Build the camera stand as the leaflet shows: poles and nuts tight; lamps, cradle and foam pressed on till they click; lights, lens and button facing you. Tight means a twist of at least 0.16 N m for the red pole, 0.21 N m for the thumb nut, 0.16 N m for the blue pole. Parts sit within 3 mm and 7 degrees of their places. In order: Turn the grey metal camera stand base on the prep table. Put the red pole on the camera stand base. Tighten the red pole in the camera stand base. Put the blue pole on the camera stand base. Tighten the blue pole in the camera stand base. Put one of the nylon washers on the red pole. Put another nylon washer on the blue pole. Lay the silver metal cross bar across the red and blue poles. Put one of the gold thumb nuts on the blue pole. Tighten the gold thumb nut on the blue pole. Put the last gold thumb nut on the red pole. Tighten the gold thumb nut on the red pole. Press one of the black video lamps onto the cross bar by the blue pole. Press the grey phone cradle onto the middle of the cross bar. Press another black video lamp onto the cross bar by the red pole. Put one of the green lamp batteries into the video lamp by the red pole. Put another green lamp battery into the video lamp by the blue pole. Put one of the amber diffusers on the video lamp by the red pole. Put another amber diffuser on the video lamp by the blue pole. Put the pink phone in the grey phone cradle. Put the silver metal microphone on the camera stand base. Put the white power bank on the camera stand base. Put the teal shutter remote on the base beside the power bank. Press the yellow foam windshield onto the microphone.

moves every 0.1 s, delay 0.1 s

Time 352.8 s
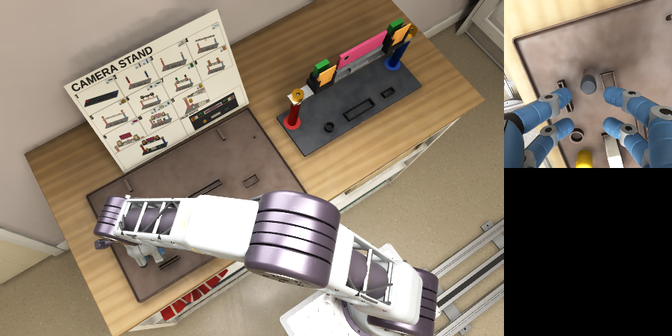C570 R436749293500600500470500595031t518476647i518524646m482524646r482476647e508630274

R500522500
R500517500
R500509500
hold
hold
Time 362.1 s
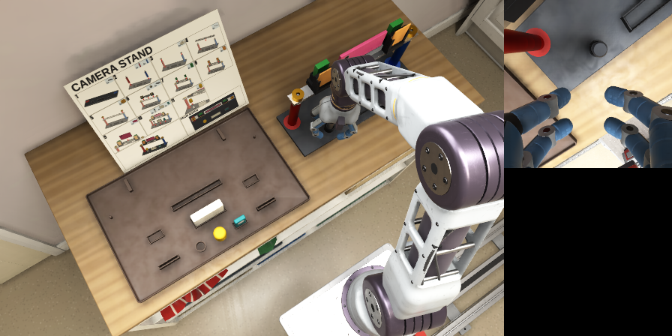C570 R545737362500600500600500502034t518475647i518525646m482525646r482475646e563613291

R453497472500460500500
R453500472499460500500
R453501472499460501500
R454502472499460501500
R454503472500460501500
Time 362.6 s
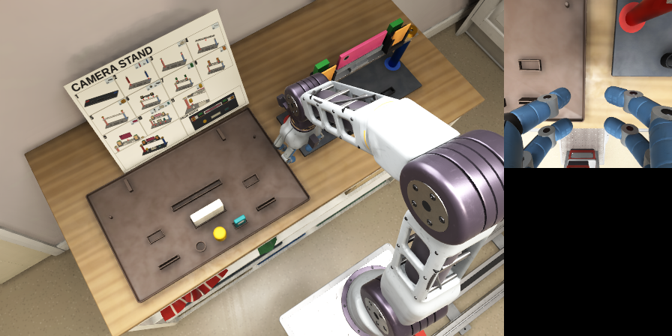C570 R521736348500600500574500567034t518475647i518525646m482525646r482475646e556612284

R454504472500460501500
R454504472499460501500
R453505472499460500500
R453506472500460500500
R454506472500461501500
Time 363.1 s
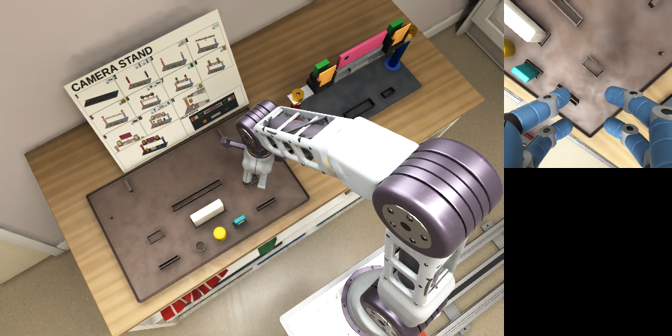C570 R497738334501600500511500599034t518475647i518525646m482525646r482475646e546614282

R455507473499463501500
R456509474499465501500
R457510474500472501500
R461511476500480501500
R471514483500489500500
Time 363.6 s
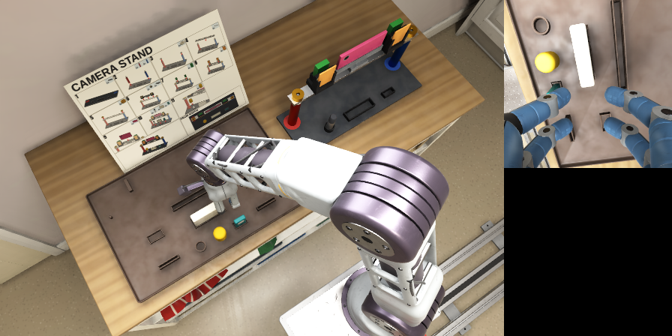C570 R475742320500600500454500589034t518475647i518525646m482525646r482475646e533618281

R483516491
R493511496
hold
hold
hold
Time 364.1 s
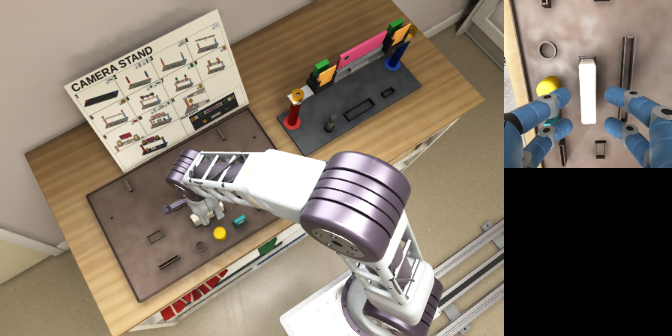C570 R468747316500600500448500586034t518475647i518525646m482525646r482475646e528620282

R501507501
R501515501
R501522500
R501524500
R500522500
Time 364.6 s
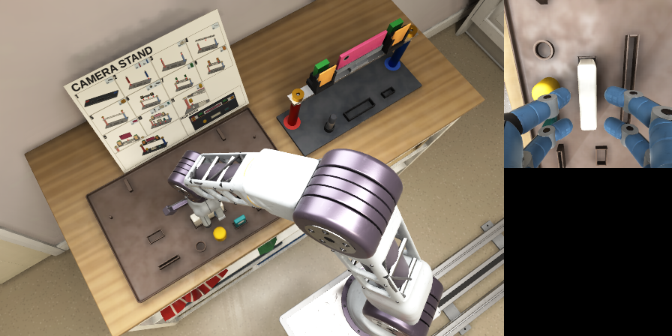C570 R469753316500600500448500586034t518475647i518525646m482525646r482475646e524623284

R500516500
R500508500
R500503500
hold
hold
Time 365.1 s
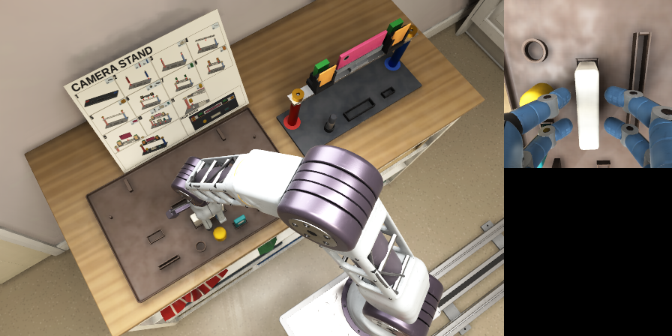C570 R469759316500600500448500586034t518475647i518525646m482525646r482475646e522625286

Rt500503500i500497500m500497500r500503500
Rt500507500i500493500m500493500r500506500
Rt500507500i500490500m500490500r500509500
Rt500505500i500495500m500495500r500504500
Rt500505500i500495500m500495500r500504500
Rt500503499i500495499m500495499r500504499
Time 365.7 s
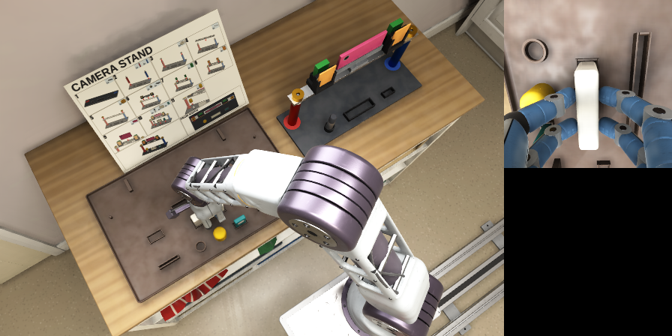C570 R469759316500600500448500586020t518482647i518518647m482518647r482482646e522624286

Rt500511496i500484494m500484494r500515495
Rt500518491i500474487m500473487r500525488
R501496500t500519491i500472486m500472486r500527487
R501488501
R508481505t500519491
R519479513m500472486
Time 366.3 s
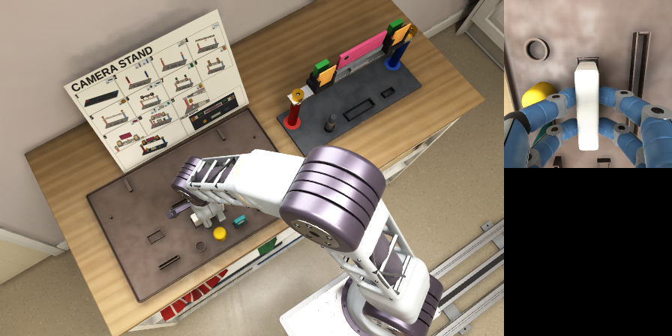C570 R469756317500600500448500586016t518484646i518516646m482516646r482484646e525623285

R534478521i500472486
R545478529
R553478534
R556480536
R557481537500499500500
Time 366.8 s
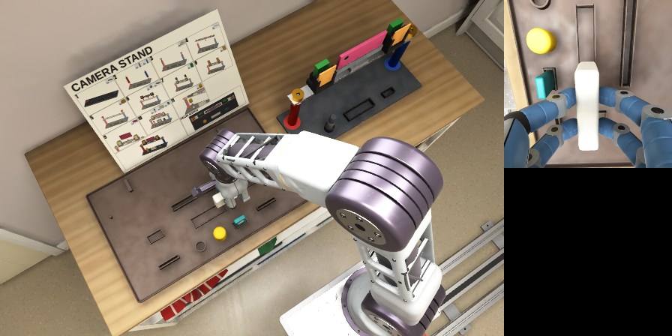C570 R490745330500600500448500586016t518484646i518516646m482516646r482484646e542616286

R558482537
R558482537
R557483536
R558484537
R558484538
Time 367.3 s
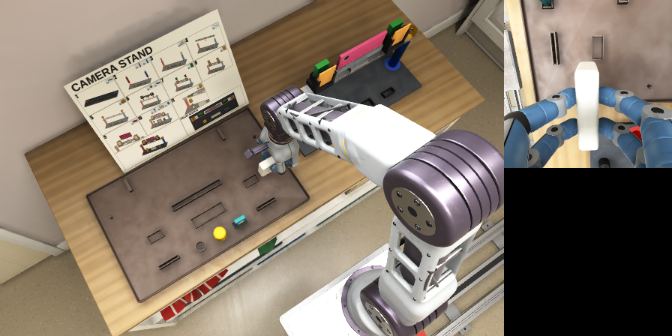C570 R519736348499600499448500585016t518484646i518516646m482516646r482484646e557612286

R558485538
R558486538
R559490538
R559494539
R559501538
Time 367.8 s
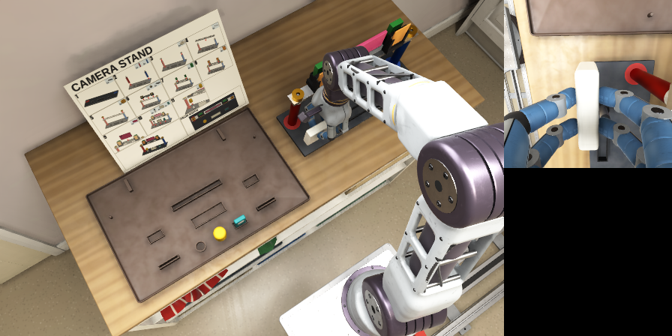C570 R549730367499600499448500585016t518484646i518516646m482516646r482484646e566613293

R559509538501499499500
R555520535
R547533532
R535538528
R522536525
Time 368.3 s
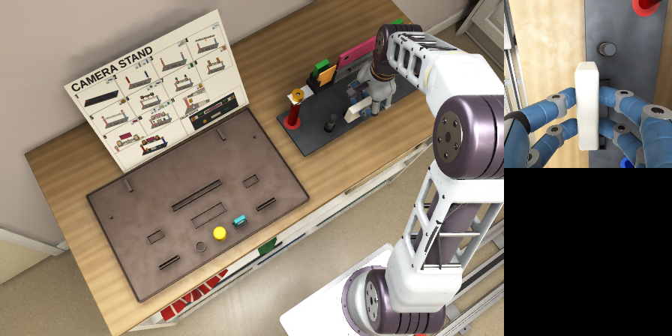C570 R576739384499600499447500585016t518484646i518516646m482516646r482484646e575621311

R509528523
R498520521
R493511515
R495505507
hold
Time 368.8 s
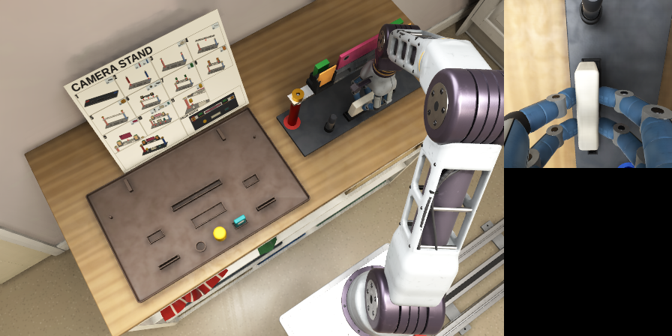C570 R578750394500600500447500585016t518484646i518516646m482516646r482484646e575628321

hold
hold
R500501502
R501502503
R501503502500500499500
R501504501
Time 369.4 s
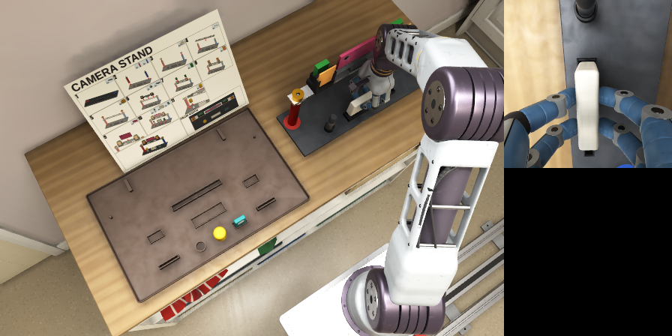C570 R579751395500600500447500585016t518484646i518516646m482516646r482484646e575629322

R500505500
R500504500
R500504500
R500504500
R500505500
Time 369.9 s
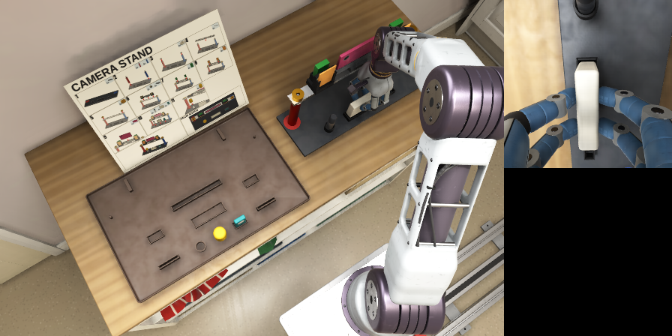C570 R579754395501600500447500585016t518484646i518516646m482516646r482484646e575630323

R500504500
R500505500
R500504500
R500505500
R500504500
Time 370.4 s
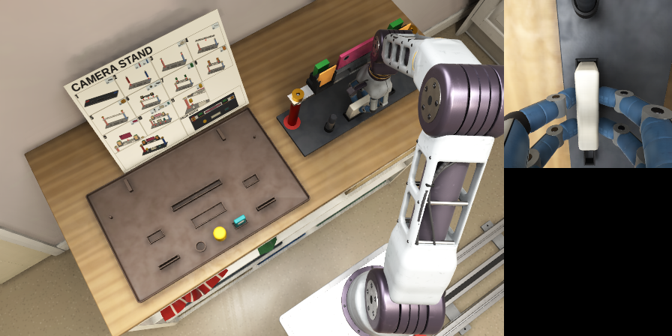C570 R579757395501600500447500585016t518484646i518516646m482516646r482484646e575631325

R500503500
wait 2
Rt500510496i500485494m500485494r500514495
Rt500500501i500499500m500499500r500501500
Rt500499500i500501500m500501500r500499500
hold
Rt500500499m500500499r500500499
Rt500499500i500501500m500501500r500499500
Rt500495500i500505500m500505500r500495500
Rt500494500i500506500m500507500r500494500
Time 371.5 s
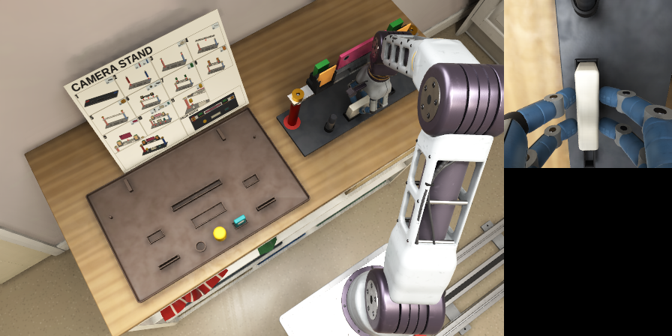C570 R579757395501600500447500585023t518481646i518519646m482519646r482481646e575631325

Rm500505500
Rt500498500i500502500r500498500
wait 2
R500492500
R500483498
R504479493
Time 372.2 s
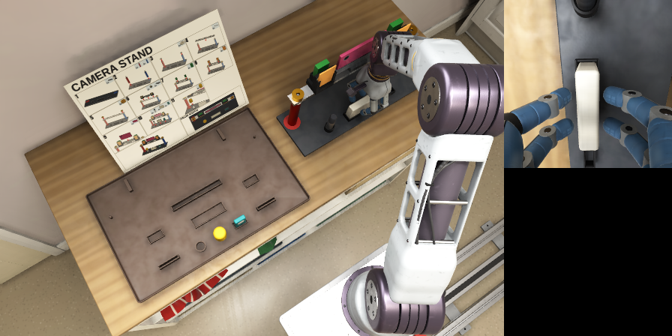C570 R579755395501600500447500585032t518476646i518524646m482524646r482476646e575630323

R506481486
R501481478
R490480472
R476480466500501500500
R464481463
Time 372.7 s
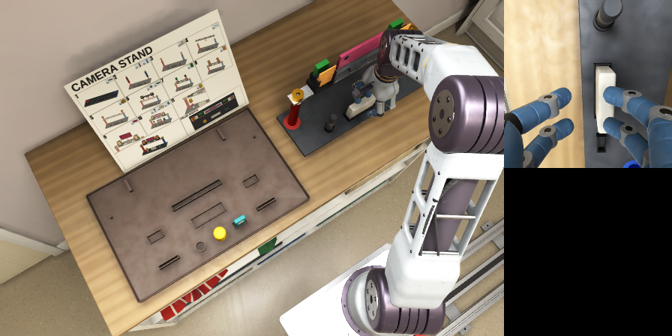C570 R577745385501600500447500585032t518476646i518524646m482524646r482476646e573621310

R454485459
R450490456499501501500
R448494455
R448497455
R447500454499501500500
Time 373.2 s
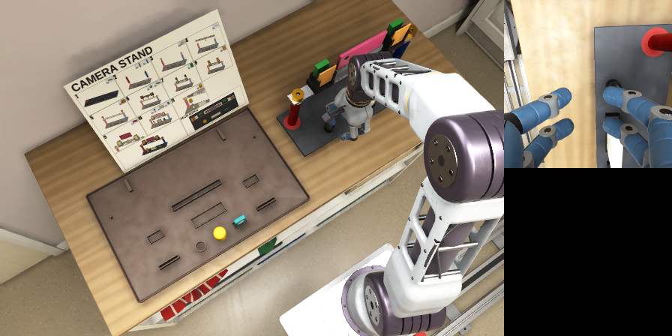C570 R553739363501600501448500586032t518476646i518524646m482524646r482476646e565613292

R447501454
R447502454499501501500
R447502455
R447504455499501501500
R447505455
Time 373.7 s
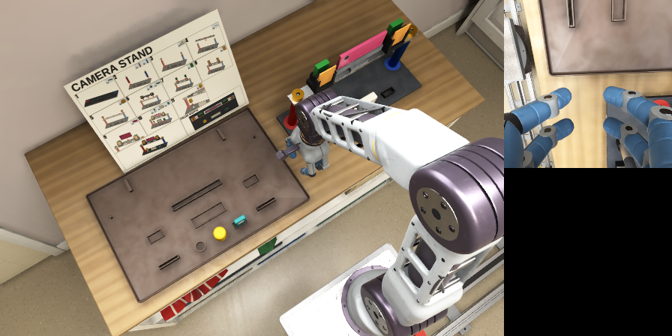C570 R526740340501600500450500586032t518476646i518524646m482524646r482476646e558611281

R447506454499501501500
R448507455
R453509460
R460511466
R472513477499501501500
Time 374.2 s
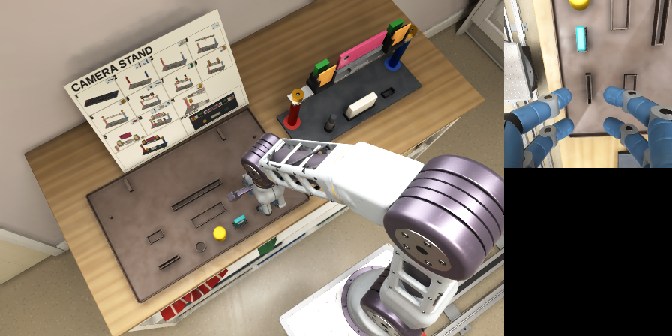C570 R501743318501600500451500587032t518476646i518524646m482524646r482476646e549612276

R483514487
R493510495
hold
R500501500
hold
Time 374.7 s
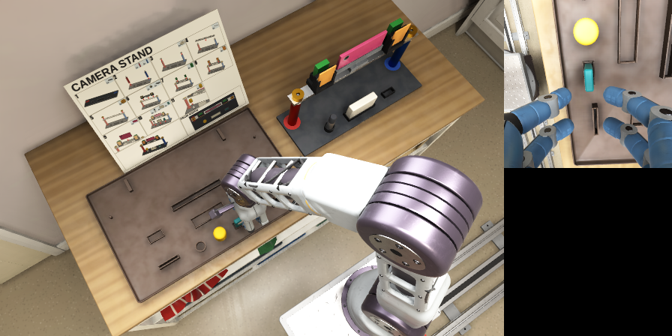C570 R495748313500600500451500587032t518476646i518524646m482524646r482476646e544613278

R500502500
R499507500500499500500
R498514500500498500500
R498521501501498500500
R499525500501498500500
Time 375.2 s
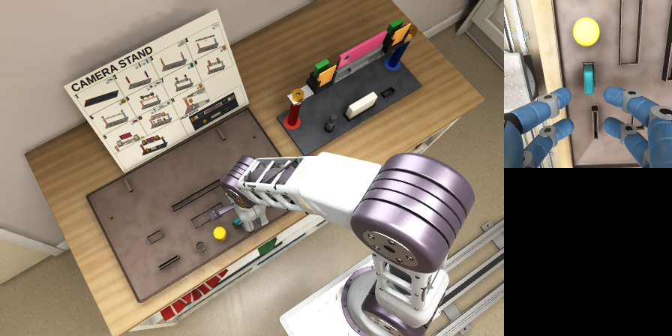C570 R494752313500600499450500587032t518476646i518524646m482524646r482476646e540615280

R499523500
R500517499
R500509500
hold
hold
